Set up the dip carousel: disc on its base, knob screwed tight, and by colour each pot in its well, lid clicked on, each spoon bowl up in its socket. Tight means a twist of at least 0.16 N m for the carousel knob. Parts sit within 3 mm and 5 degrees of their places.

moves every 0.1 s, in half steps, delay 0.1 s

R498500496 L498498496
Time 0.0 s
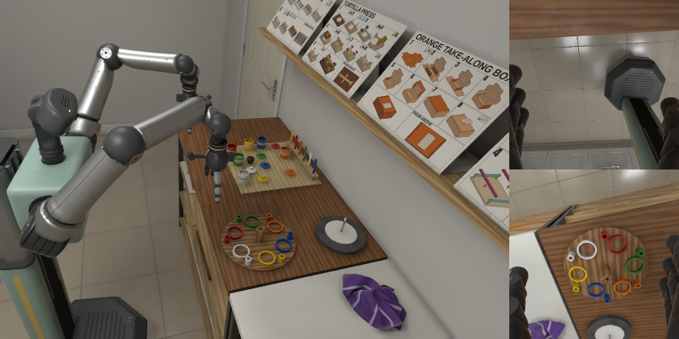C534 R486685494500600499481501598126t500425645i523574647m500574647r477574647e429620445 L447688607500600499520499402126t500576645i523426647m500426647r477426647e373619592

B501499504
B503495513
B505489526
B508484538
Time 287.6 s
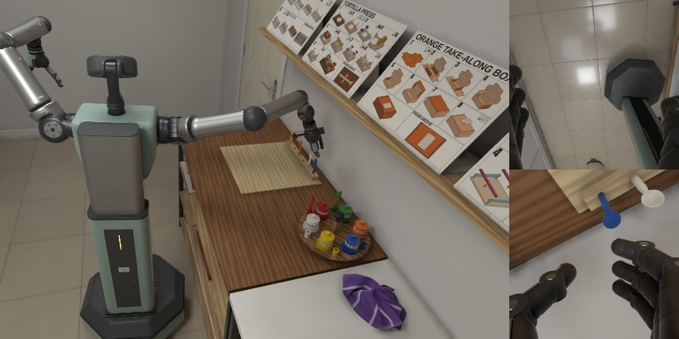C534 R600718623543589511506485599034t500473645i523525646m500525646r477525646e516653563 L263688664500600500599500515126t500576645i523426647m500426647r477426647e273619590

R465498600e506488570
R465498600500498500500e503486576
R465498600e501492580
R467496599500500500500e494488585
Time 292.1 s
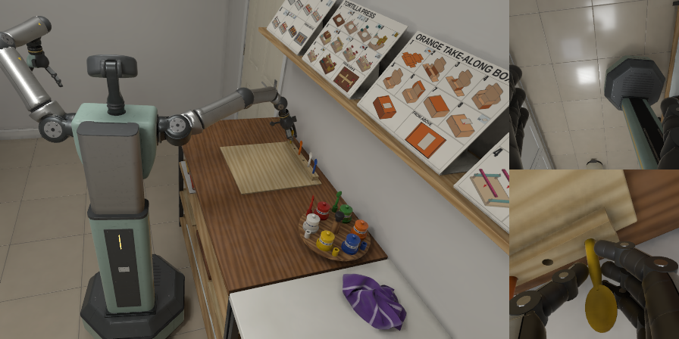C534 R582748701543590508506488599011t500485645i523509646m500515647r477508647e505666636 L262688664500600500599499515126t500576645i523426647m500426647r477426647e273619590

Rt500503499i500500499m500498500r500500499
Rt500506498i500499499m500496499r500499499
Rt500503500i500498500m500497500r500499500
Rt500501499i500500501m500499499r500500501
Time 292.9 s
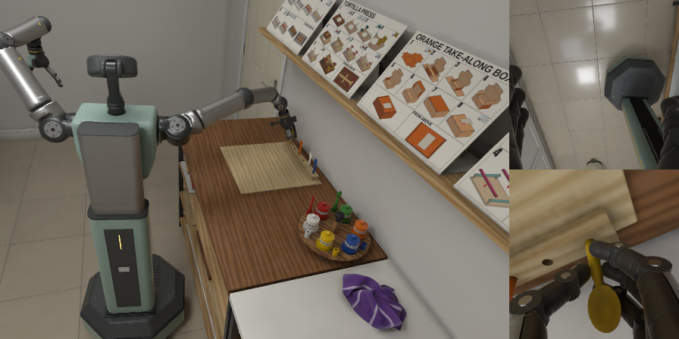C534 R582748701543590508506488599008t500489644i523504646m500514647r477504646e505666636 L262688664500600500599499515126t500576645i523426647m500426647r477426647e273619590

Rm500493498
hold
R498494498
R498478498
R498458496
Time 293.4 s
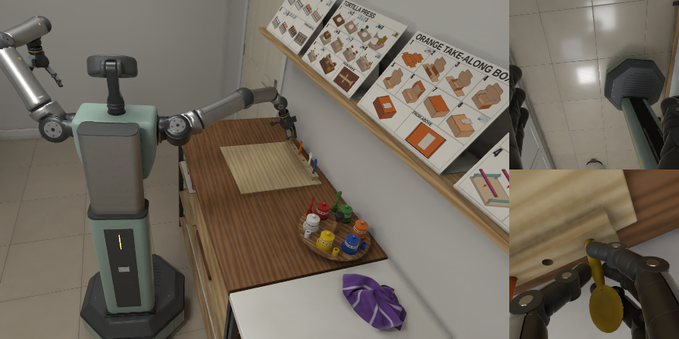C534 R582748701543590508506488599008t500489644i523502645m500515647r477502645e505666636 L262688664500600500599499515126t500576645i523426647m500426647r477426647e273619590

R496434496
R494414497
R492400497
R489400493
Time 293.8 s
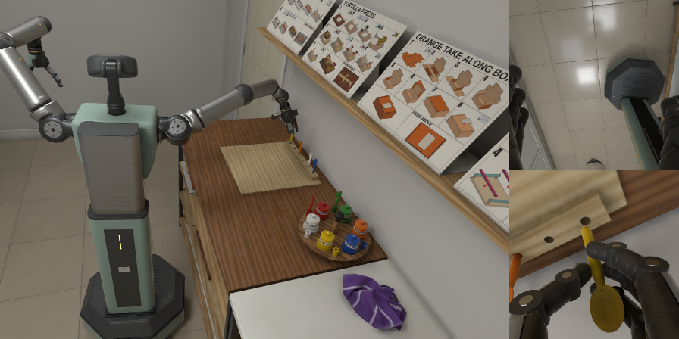C534 R582735701543590508506488599008t500489644i523502645m500515647r477501645e503661636 L263688664500600500599500515126t500576645i523426647m500426647r477426647e273619590

R489402493
R489408493
R489430495
R491452495
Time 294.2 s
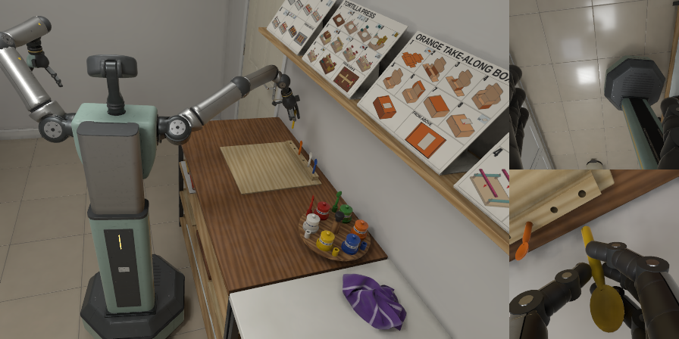C534 R580714700543590509506488599008t500489644i523502645m500515647r477501645e499653637 L262688664500600500599499515126t500576645i523426647m500426647r477426647e273619590

R496474496
hold
Rm500492497r500499500
hold
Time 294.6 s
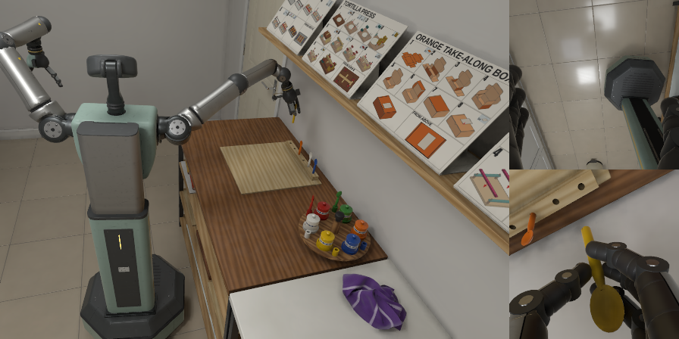C534 R579708700543590508506488599008t500489644i523502645m500515647r477501645e496652638 L262688664501600500599499515126t500576645i523426647m500426647r477426647e273619590

hold
hold
R496498496
hold
R496498496
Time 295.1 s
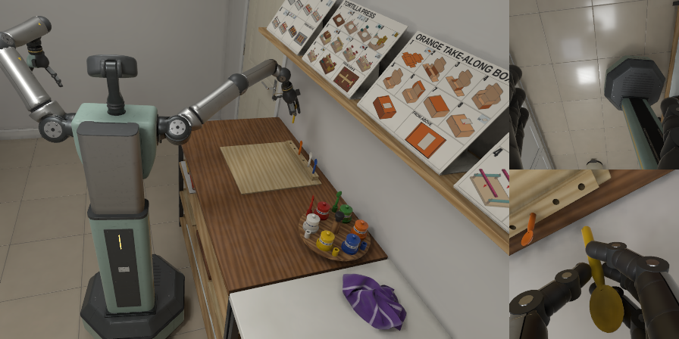C534 R579708700543590508506488599008t500489644i523502645m500514647r477501645e496652638 L262688664500600500599499515126t500576645i523426647m500426647r477426647e273619590

hold
hold
hold
B497499500
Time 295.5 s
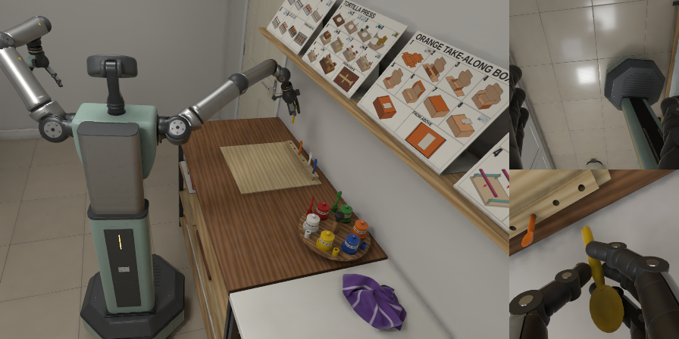C534 R579708700543590508506488599008t500489644i523502645m500514647r477501645e496651638 L262688664500600500599499515126t500576645i523426647m500426647r477426647e273619590

B486498500
B472495500
B459493499
B449491499
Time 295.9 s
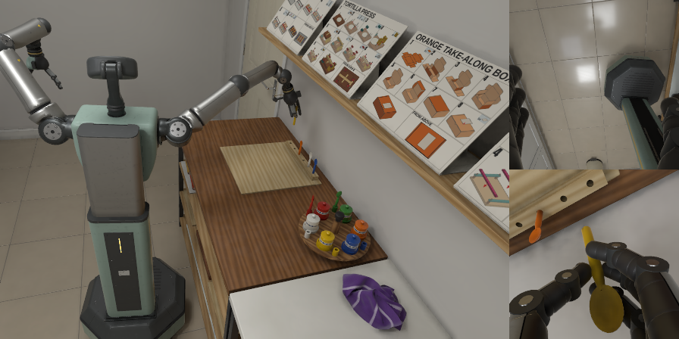C534 R581708694543590508506489599008t500489644i523502645m500514647r477501645e498651632 L264688658501600499599499515126t500576645i523426647m500426647r477426647e275619584

B443490499
B443490499
B446491499
B454492499
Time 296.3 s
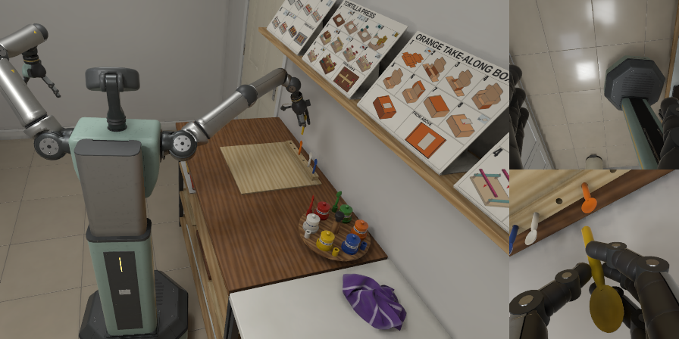C534 R590708667543590508507488599008t500489644i523502645m500514647r477501645e506651609 L274687632500600501599500515126t500576645i523426647m500426647r477426647e282619561

B464494499
B478496500
B491498500
hold
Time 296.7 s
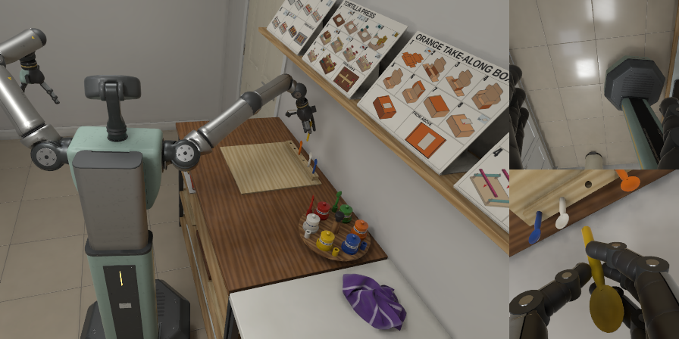C534 R594708653543590508507488599008t500489644i523502645m500514647r477501645e511652594 L278687619500600501599500515126t500576645i523426647m500426647r477426647e288620547

hold
Rt500504499m500491497
hold
hold
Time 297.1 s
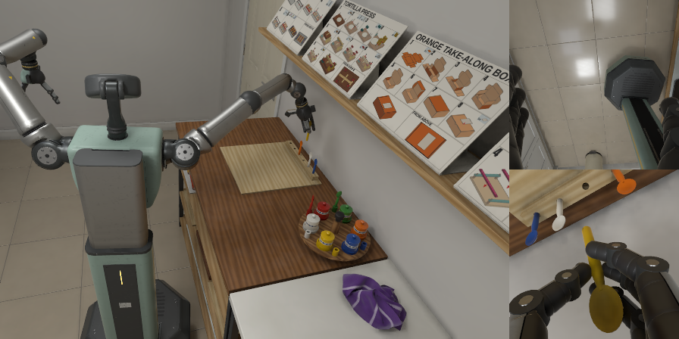C534 R594708655543590508507489599008t500489644i523502645m500514647r477501645e511652593 L277688621501600500599499515126t500576645i523426647m500426647r477426647e288619546

hold
Rt500506498i500499500
hold
hold
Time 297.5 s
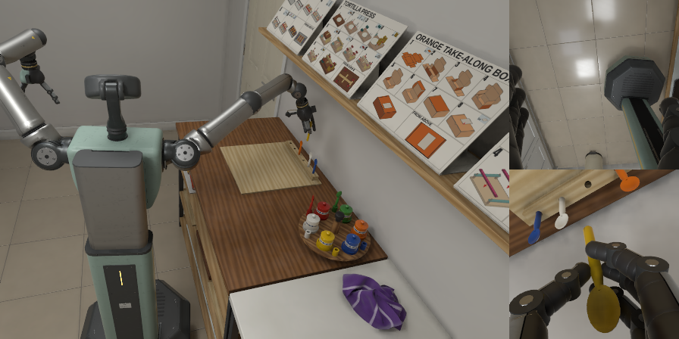C534 R594708654543590508507488599007t500489645i523502645m500514647r477501645e512651593 L278688620500600500599499515126t500576645i523426647m500426647r477426647e288619546

R481498486500496500500
R461498473500492500500
R458496456502488500500
R462496441502486500500
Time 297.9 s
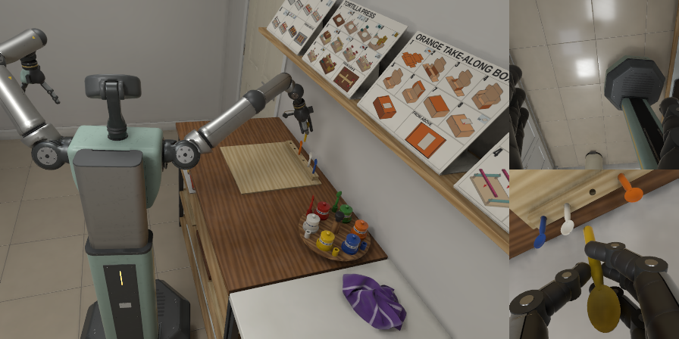C534 R589709652543590510502488599007t500489645i523501645m500514647r477501645e515647586 L278688621500600500599500515126t500576645i523426647m500426647r477426647e288619546

R468498435500486500500e539482402
R481500429500486500500e533490405
R495500420500484502500
R504502413498482502500
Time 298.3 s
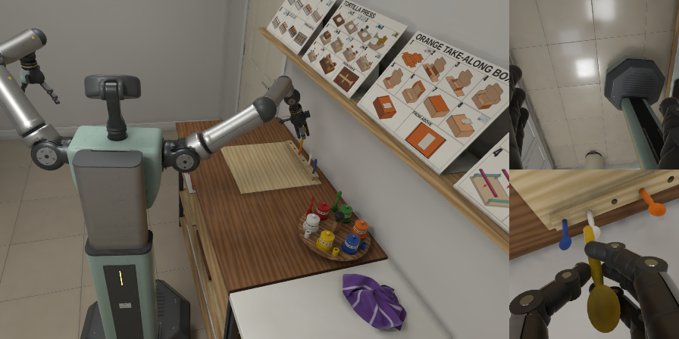C534 R584709637541590515491488599007t500489645i523501645m500514647r477501645e524642562 L278688620501600500599499515126t500576645i523426647m500426647r477426647e288619546

R514500410500482500500
R519498406500482500500
R525496399500482500500e499502406
R528498395500480500500
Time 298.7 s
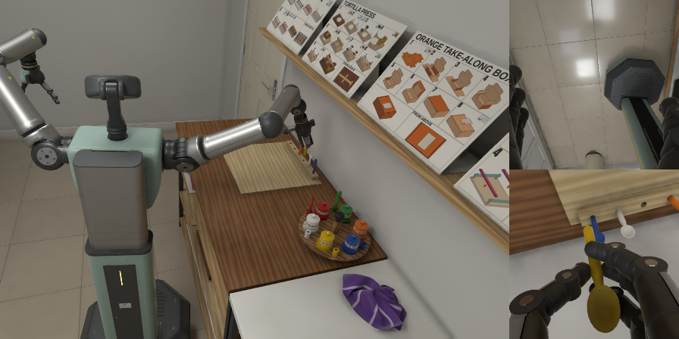C534 R588710618538590521477487597007t500489645i523501645m500514647r477501645e530645539 L278688620501600500599499515126t500576645i523426647m500426647r477426647e288619546

R532500391500478500500
R534500390498478500500
R534500388498478500500
R532500389500478502500
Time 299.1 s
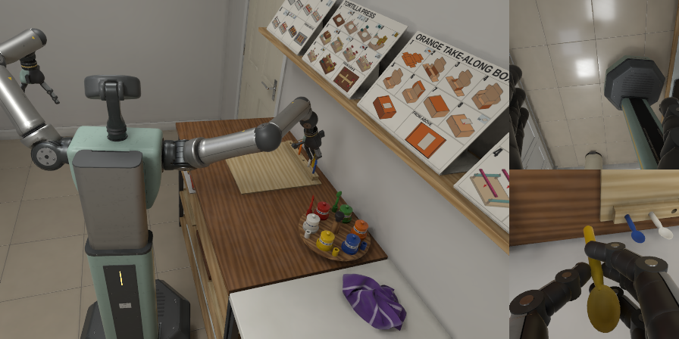C534 R595711594534590526461488591007t500489645i523501645m500514647r477501645e527646518 L278688620501600500599499515126t500576645i523426647m500426647r477426647e288620546

R532500391500478502500
R530500391500478500500
R528500389500478500500
R526500389500478500500
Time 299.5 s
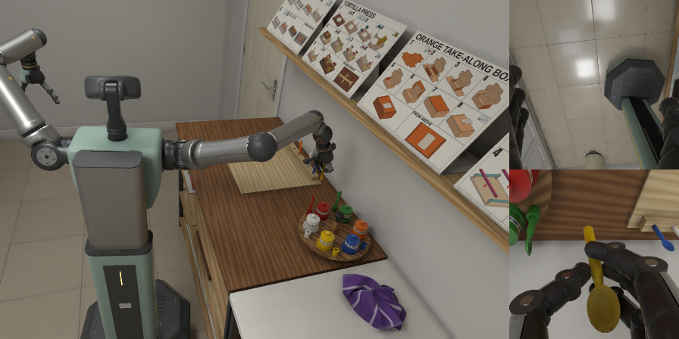C534 R602711571528590532446487583007t500489645i523501645m500514647r477501645e522648503 L278688620501600500599499515126t500576645i523426647m500426647r477426647e288620546

R526500389498478500500
R522500390498478500500
R518500390500478500500
R516502388500478498500
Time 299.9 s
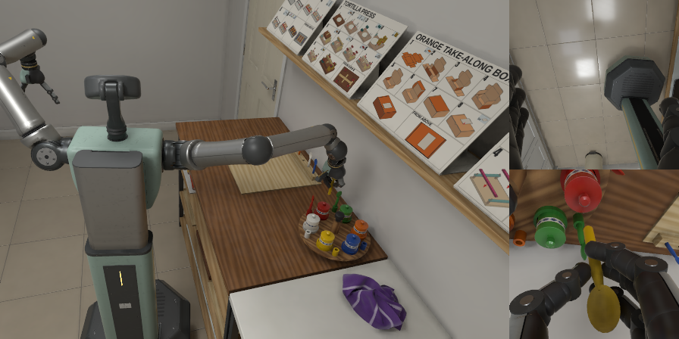C534 R607712547522590537433487573007t500489645i523501645m500514647r477501645e518647497 L278688620501600500599499515126t500576645i523426647m500426647r477426647e288620547

R514502386500478498500
R509502385498478500500
R506504389498478500500
R504508389500478500500
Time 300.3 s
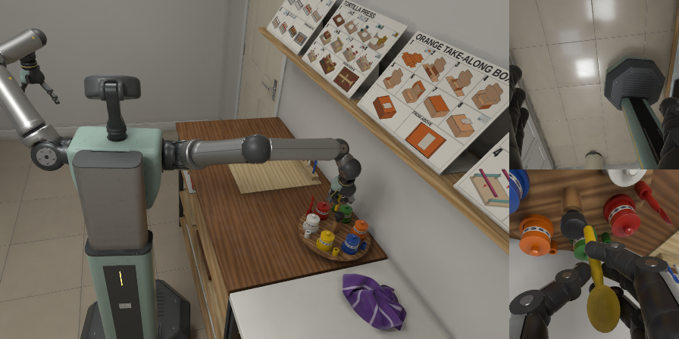C534 R610713522516590540422487561007t500489645i523501645m500514647r477501645e518646497 L278688620501600500599499515126t500576645i523426647m500426647r477426647e288620547

R502518389500478500500
R498532396498478500500
R496554414498480500500
R496572436500482500500
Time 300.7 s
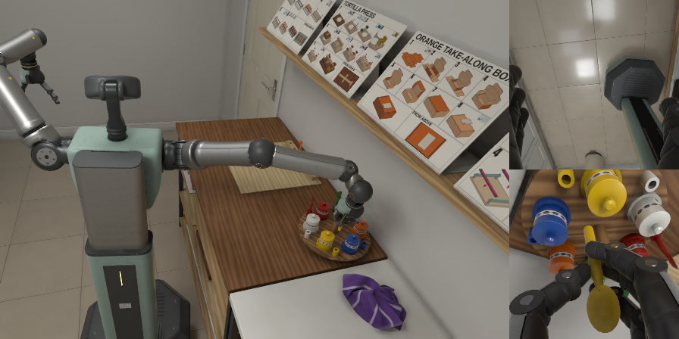C534 R610718499509590542412487546007t500489645i523501645m500514647r477501645e523652501 L278688620501600500599499515126t500576645i523426647m500426647r477426647e288620547

R496570462500488500500
R499554484
R498528498
R496508500
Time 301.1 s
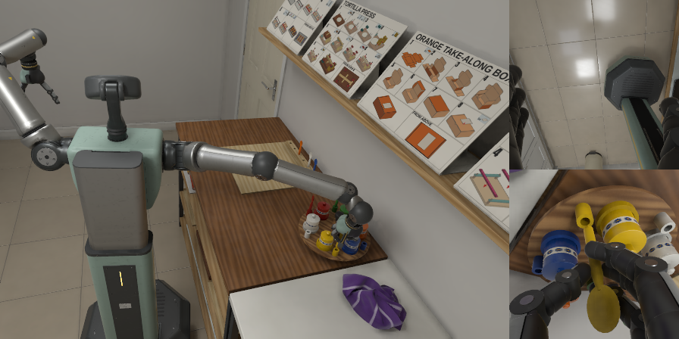C534 R610732493505590543409486540007t500489645i523501645m500514647r477501645e527663499 L278687620500600500599500515126t500576645i523426647m500426647r477426647e288620547

Rm500490497r500499500
hold
hold
hold
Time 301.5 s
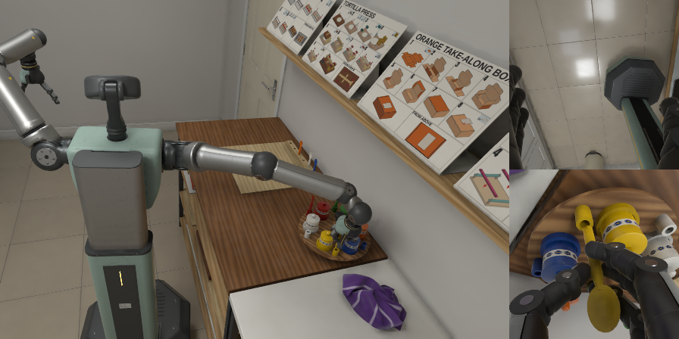C534 R609733493506590543409487540007t500489645i523501645m500514647r477500645e526663498 L278688620501600500599499515126t500576645i523426647m500426647r477426647e288620546

hold
R500498500
hold
hold
R498498498
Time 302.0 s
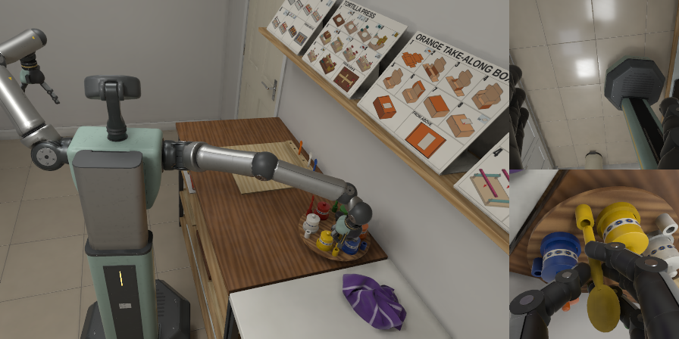C534 R610733493505590543409487540007t500489645i523501645m500514647r477500645e527663499 L278688620500600500599500515126t500576645i523426647m500426647r477426647e288620547

hold
R498498498
R500502496502500500500
R502506496
R500508498502500500500
R498510500
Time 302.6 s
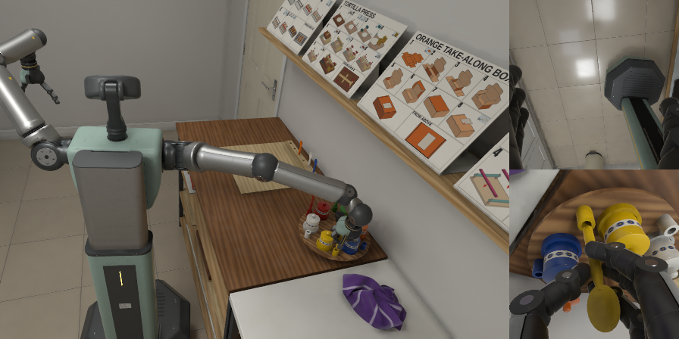C534 R610734493505590543409486540007t500489645i523501645m500514647r477500645e527665499 L278688620500600500599499515126t500576645i523426647m500426647r477426647e288620547

R498508498
R498508498
R498508498
R498510500
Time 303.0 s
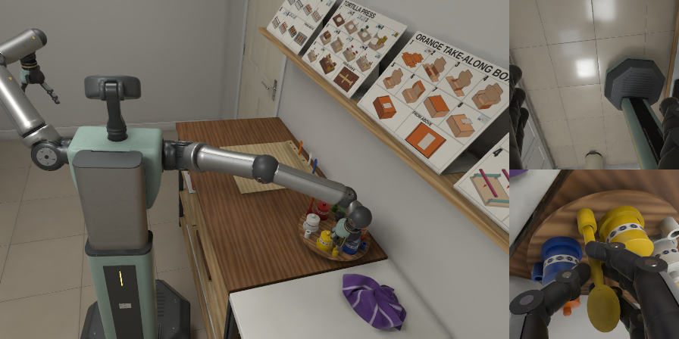C534 R610736493505590544409486540007t500489645i523501645m500514647r477500645e527666498 L278688620500600500599500515126t500576645i523426647m500426647r477426647e288620547

R498510500
R498510498
R498508498
R498508498
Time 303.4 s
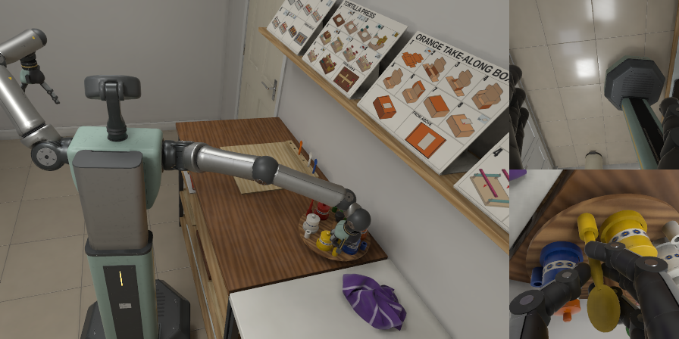C534 R610739493505590544409486540007t500489645i523501645m500514647r477500645e527667498 L278688620500600500599500515126t500576645i523426647m500426647r477426647e288620547

R498508500
R498508500
R498510498
R498508498
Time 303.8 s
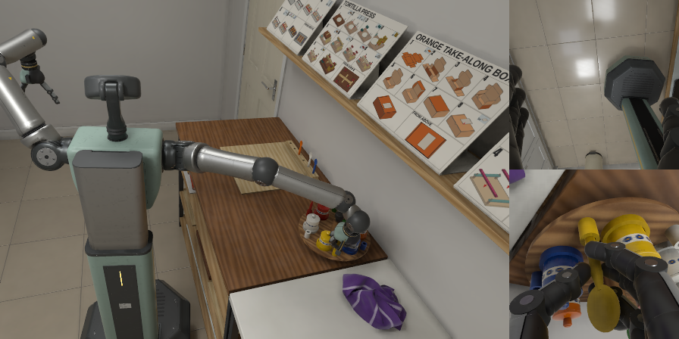C534 R610741493505590544409486540007t500489645i523501645m500514647r477500645e527668498 L278688620500600500599500515126t500576645i523426647m500426647r477426647e288620547

hold
hold
R498496498t500505499m500492497
Rt500502500m500497499
